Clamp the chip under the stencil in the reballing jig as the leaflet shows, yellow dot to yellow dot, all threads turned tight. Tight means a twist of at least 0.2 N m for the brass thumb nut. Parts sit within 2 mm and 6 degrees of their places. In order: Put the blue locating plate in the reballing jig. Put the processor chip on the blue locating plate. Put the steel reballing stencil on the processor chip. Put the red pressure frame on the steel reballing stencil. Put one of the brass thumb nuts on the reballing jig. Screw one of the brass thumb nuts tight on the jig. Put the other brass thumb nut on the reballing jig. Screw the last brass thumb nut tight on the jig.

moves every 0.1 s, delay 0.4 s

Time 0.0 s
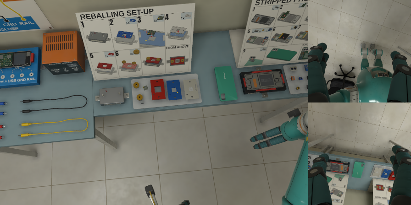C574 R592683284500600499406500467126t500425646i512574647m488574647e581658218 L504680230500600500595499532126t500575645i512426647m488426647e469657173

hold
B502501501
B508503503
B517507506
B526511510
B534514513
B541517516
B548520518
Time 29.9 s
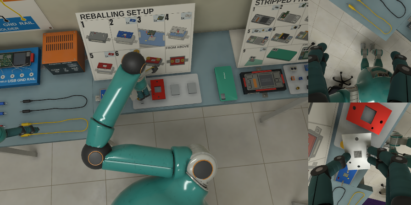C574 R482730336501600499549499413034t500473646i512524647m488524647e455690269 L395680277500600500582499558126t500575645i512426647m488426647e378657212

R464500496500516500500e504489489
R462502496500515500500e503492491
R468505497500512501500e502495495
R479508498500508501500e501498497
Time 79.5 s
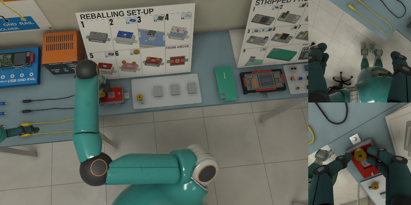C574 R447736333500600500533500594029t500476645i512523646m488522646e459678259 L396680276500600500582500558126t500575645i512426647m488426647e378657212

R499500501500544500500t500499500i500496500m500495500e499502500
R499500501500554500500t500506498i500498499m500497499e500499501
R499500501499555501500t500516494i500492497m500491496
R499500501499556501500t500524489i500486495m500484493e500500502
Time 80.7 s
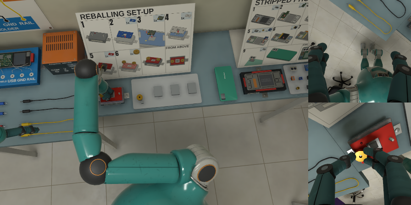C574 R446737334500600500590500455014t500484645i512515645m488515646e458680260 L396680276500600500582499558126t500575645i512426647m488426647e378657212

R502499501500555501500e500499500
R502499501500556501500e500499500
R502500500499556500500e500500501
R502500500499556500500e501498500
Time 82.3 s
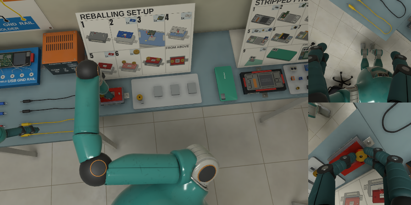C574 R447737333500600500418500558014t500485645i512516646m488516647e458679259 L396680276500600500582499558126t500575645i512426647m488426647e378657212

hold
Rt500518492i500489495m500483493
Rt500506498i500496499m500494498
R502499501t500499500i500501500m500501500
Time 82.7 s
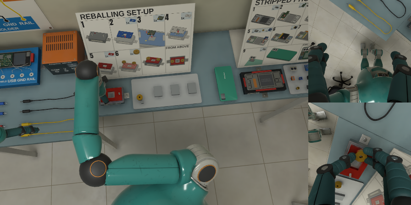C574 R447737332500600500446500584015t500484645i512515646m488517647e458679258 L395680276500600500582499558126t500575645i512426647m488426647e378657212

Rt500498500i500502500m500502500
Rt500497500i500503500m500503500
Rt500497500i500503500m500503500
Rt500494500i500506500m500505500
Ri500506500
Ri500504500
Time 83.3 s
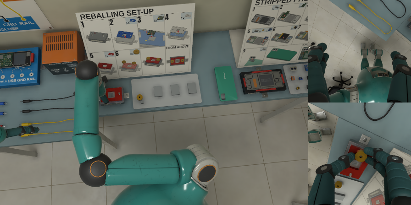C574 R447736333500600500447500585020t500482646i512517646m488519647e458679258 L396680276500600500582499558126t500575645i512426647m488426647e378657212

Ri500501500
hold
hold
R500498500
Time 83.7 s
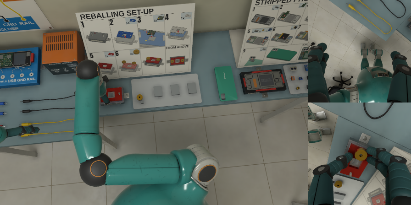C574 R448736333500600500447500585030t500476646i512523647m488523647e458679259 L396680276500600500582500558126t500575645i512426647m488426647e378657212

R501492500
R504486501500499500500
R514484501500493500500e502495500
R525485501500484500500e501497500
R532490501500471500500e501497500
R534495502501460499500e499502502
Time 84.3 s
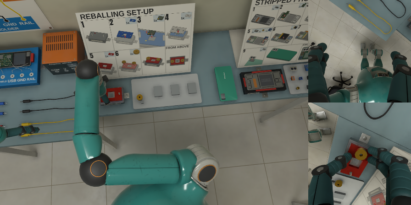C574 R448735333500600500447500585033t500475646i512524647m488524647e458678258 L396680276500600500582500558126t500575645i512426647m488426647e378657212

R533499502501455499500
R531500502500453499500e499502504
R530500501500453499500
R529501501500454499500e501497506
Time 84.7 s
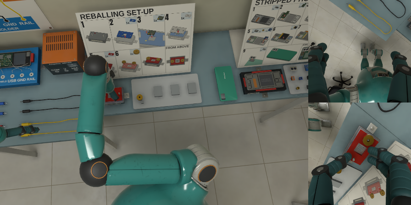C574 R457729333499600500428499570033t500475646i512524647m488524647e459676258 L396680276500600500582499558126t500575645i512426647m488426647e378657212

R529502502501457500500e501497507
R528504502501461499500e499502508
R524507501500468499500e497507508
R518510501500476499500e499503507
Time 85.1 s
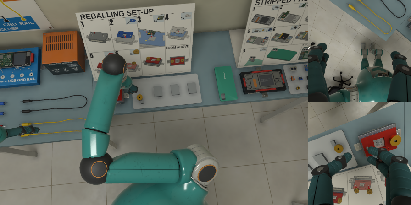C574 R471729334500600500400500509033t500475646i512524647m488524647e459677260 L396680276500600500582499558126t500575645i512426647m488426647e378657212

R511512501500485500500e499502504
R505511500500493500500e499503502
R501507500
R499502500500499499500
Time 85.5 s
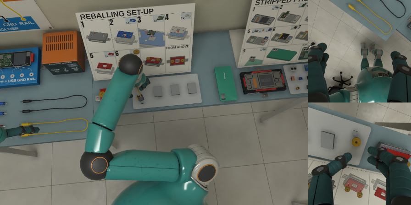C574 R482730334499600500411499454033t500475646i512524647m488524647e459677263 L396680276500600500582499558126t500575645i512426647m488426647e378657212

hold
R500500500500500500500
R500501500
R500508500
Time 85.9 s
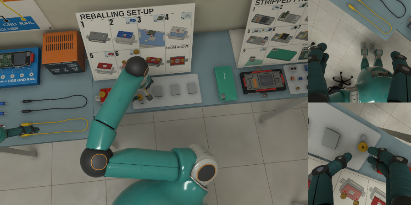C574 R485735334499600500419499442033t500475646i512524647m488524647e458678265 L396680276500600500582500558126t500575645i512426647m488426647e378657212

R500515499
R500518499
R500517500
R500513500
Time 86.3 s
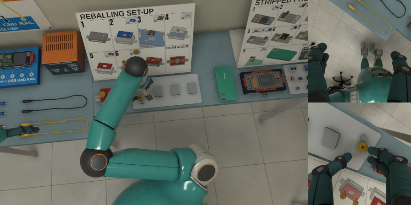C574 R485735334500600500419500441033t500475646i512524647m488524647e458678265 L396680276500600500582499558126t500575645i512426647m488426647e378657212

R500507500
hold
hold
hold
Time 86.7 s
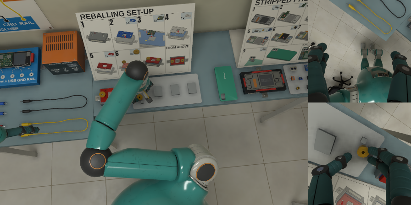C574 R485742334500600500419500441033t500475646i512525647m488524647e457682265 L396680276500600500582500558126t500575645i512426647m488426647e378657212

R500495500i500499500
R501490500
R501484500
R500482500
R500485500e503490498
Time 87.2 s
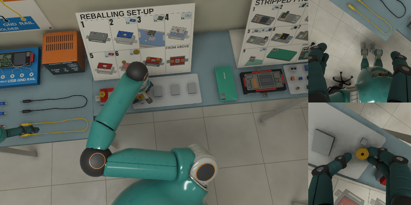C574 R485743334500600500419500441033t500475646i512525647m488524647e457683265 L396680276500600500582500558126t500575645i512426647m488426647e378657212

R500490500
R500495500
R500498500
hold
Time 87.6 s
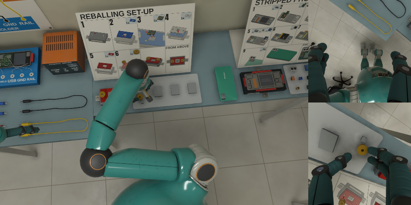C574 R485737334500600500419500442032t500475646i512524647m488524647e458680265 L396680276500600500582500558126t500575645i512426647m488426647e378657212

hold
R500508500
R501515501
R501519501
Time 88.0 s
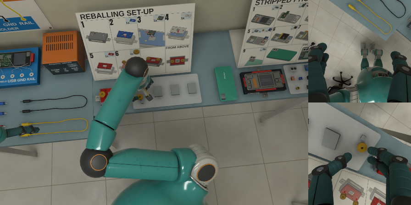C574 R485735334500600500419500441032t500475646i512524647m488524647e458678264 L396680276500600500582500558126t500575645i512426647m488426647e378657212

R500518501
R500512500
R500507500
hold
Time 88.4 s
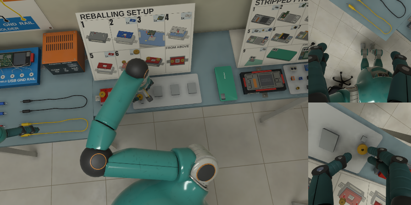C574 R486739334500600500419499442032t500475646i512524647m488524647e458680265 L396680276500600500582499558126t500575645i512426647m488426647e378657212

hold
Rm500500499
hold
R500499500
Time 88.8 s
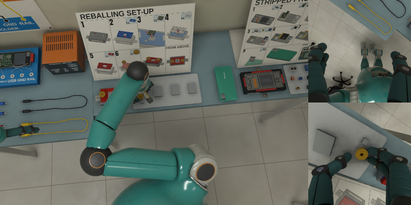C574 R486743334500600500419500441032t500475646i512524647m488524647e457683265 L396680276500600500582499558126t500575645i512426647m488426647e378657212

R500495500
R500490500
R500485500e504488499
R501482500e504487498
R500484500
R500490500
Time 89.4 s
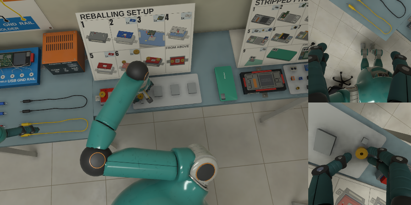C574 R485742335500600500419500441032t500475646i512524647m488524646e457683265 L396680276500600500582499558126t500575645i512426647m488426647e378657212

R500495500
hold
hold
R500500500
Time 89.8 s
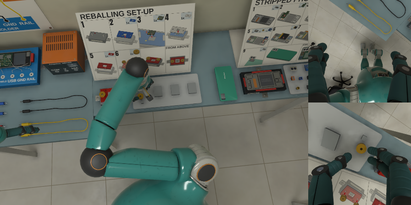C574 R485735335500600500419500441032t500475646i512524647m488524646e458678265 L396680276500600500582499558126t500575645i512426647m488426647e378657212

R500501500
R501508501
R502515502
R501518502
R500518502
R500513501
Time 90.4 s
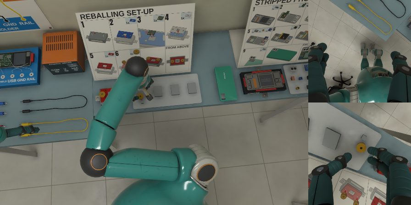C574 R486735335500600500419500441032t500475646i512524647m488524646e458678265 L396680276500600500582500558126t500575645i512426647m488426647e378657212

R501507500
hold
hold
hold
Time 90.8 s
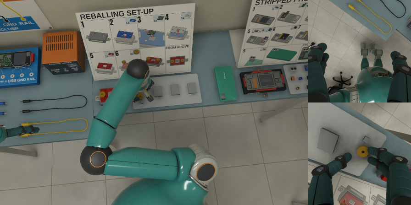C574 R486742335500600500419500441032t500475646i512524647m488524646e457681266 L396680276500600500582500558126t500575645i512426647m488426647e378657212

R500495500
R500489500
R500484500
R500483500
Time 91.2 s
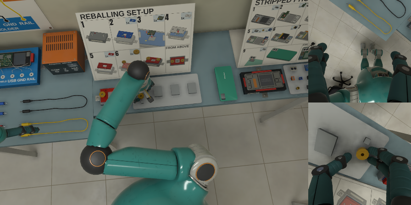C574 R486743335500600500419500441033t500475646i512524647m488524646e457682266 L396680276500600500582499558126t500575645i512426647m488426647e378657212

R500485500e503491499
R500489500e503492499
Re502495500
hold
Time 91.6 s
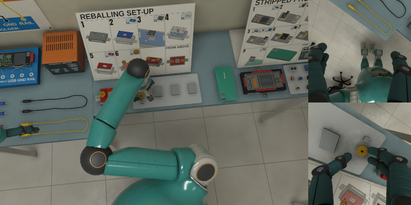C574 R486738335500600500419500441032t500475646i512524647m488524646e458681266 L396680276500600500582499558126t500575645i512426647m488426647e378657212

hold
R500500500
R500501500
R500507501
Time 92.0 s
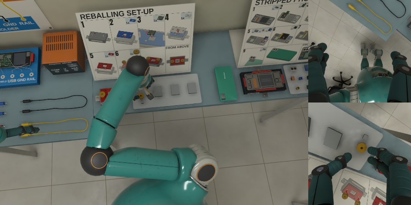C574 R486735335500600500419500441032t500475646i512524647m488524646e459678266 L396680276500600500582500558126t500575645i512426647m488426647e378657212

R501515501
R501518501
R501518501
R500512501
R500507500
R500503500
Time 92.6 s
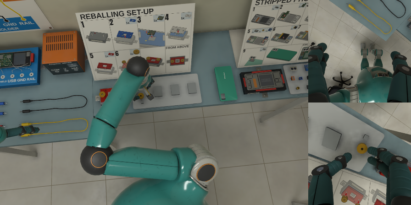C574 R486738335500600500419500441032t500475646i512524647m488524646e458679266 L396680276500600500582500558126t500575645i512426647m488426647e378657212

hold
hold
R500500498
R501500497
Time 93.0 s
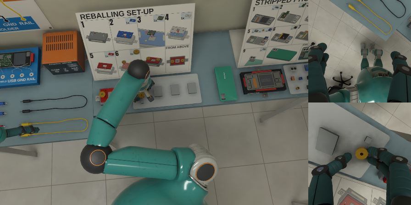C574 R486743336500600500419500441032t500475646i512524647m488524646e457682267 L396680276500600500582499558126t500575645i512426647m488426647e378657212

R501500497
R500499498
hold
R500500500
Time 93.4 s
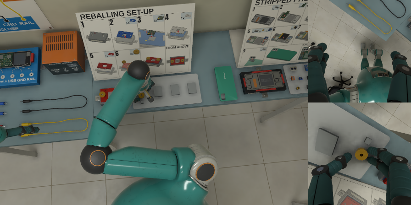C574 R487743335500600500419500441032t500475646i512524647m488524646e457682267 L396680276500600500582500558126t500575645i512426647m488426647e378657212

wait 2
Rt500504500i500496500m500497500
Rt500505500i500495500m500496500
Rt500505500i500495500
Rt500505500i500495500m500496500
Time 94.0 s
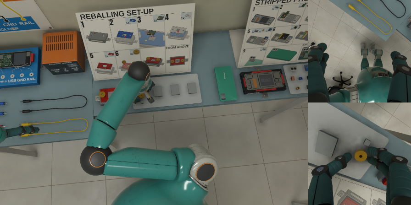C574 R487743335500600500419500441032t500475646i512524647m488524646e457682266 L396680276500600500582500558126t500575645i512426647m488426647e378657212

Rt500505500i500495500m500496500
Rt500505500i500498500m500496500
Rt500499500i500500499m500496501
Rt500499499m500499500
Rt500506498i500494499m500498499
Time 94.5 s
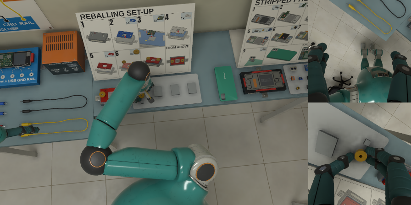C574 R487743335500600500419500441022t500481645i512519647m488520646e457682266 L396680276500600500582500558126t500575645i512426647m488426647e378657212

Rt500513496i500491498m500495498
Rt500516495i500488497m500492497
Rt500513495i500488496m500491497
hold
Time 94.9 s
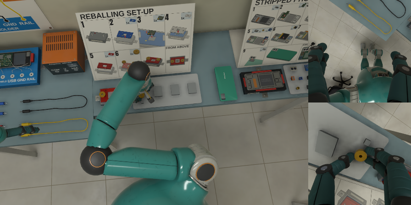C574 R487743335500600500419500441021t500481646i512519647m488517647e457682266 L396680276500600500582500558126t500575645i512426647m488426647e378657212

Ri500487495
hold
R500499500
R500492499
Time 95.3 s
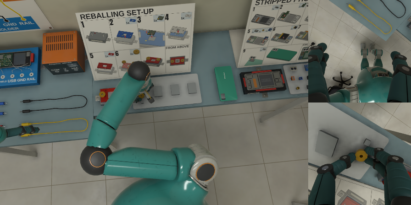C574 R487743335500600500419500441016t500484645i512518647m488517646e457682266 L396680276500600500582500558126t500575645i512426647m488426647e378657212

R500485500500497500500
R500482500500485500500e504487498
R500481500500470500500e503490498
R500483500501460500500e502494499
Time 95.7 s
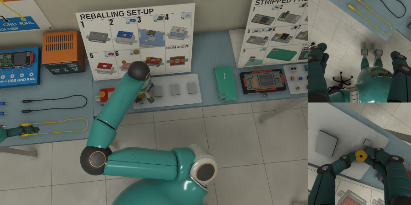C574 R487743335500600500419500441016t500484645i512518647m488516646e457682266 L396680276500600500582500558126t500575645i512426647m488426647e378657212

R499485500501455500500
R497487500500453499500e501497499
R495489499500453499500e501498498
R493492499500453500500
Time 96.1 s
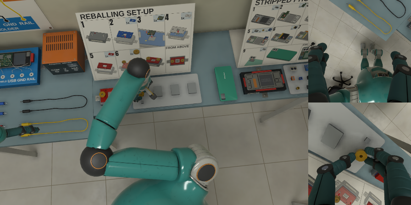C574 R487736334500600500434499425016t500484645i512518647m488516646e458678265 L396680276500600500582499558126t500575645i512426647m488426647e378657212

R492493499500453500500e500500497
R491494500501454500500e499502497
R489496500501453500500e501497495
R489496499500453500500e502495495
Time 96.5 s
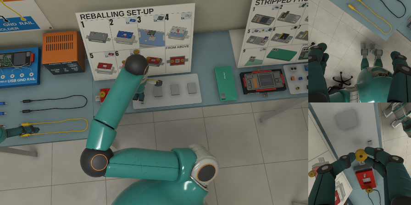C574 R485731334500600500496500400016t500484645i512518647m488516646e459677264 L396680276500600500582500558126t500575645i512426647m488426647e378657212

R490498499500453500500e499503497
R490498500501452500500
R490499500501453500500
R489499499500453500500
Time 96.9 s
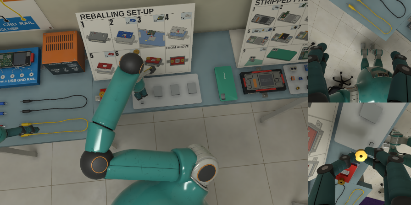C574 R481728334500600500561500421016t500484645i512518647m488516646e459676263 L396680277500600500582500558126t500575645i512426647m488426647e378657212

R489500499500453500500e499502498
R489500499501453500500
R488501499501453500500
R487500499500454500500
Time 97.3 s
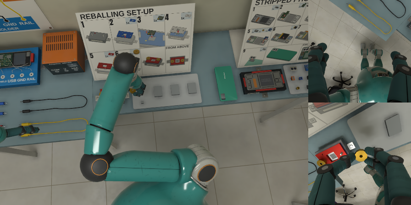C574 R477727334500600500598500479016t500484645i512518647m488516646e459676261 L396680276500600500582500558126t500575645i512426647m488426647e378657212

R487500499500455500500
R487501500501461500500m500491496
R488501500501469500500
R490502499500479500500
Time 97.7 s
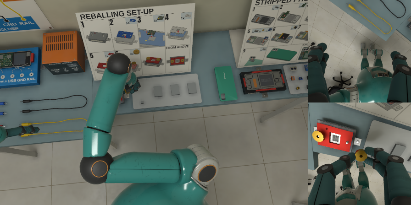C574 R472727334500600500588500547016t500484645i512518647m488516646e459676260 L396680277500600500582500558126t500575645i512426647m488426647e378657212

R494503499500488500500
R497503500500495500500
hold
hold
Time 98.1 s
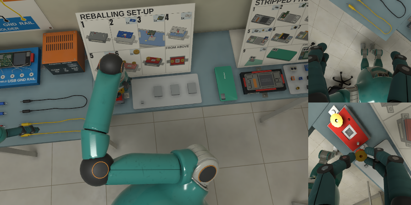C574 R467728334500600500548500588016t500484645i512518647m488516646e460674259 L396680276500600500582500558126t500575645i512426647m488426647e378657212

hold
R498505501
R497510502
R497512502
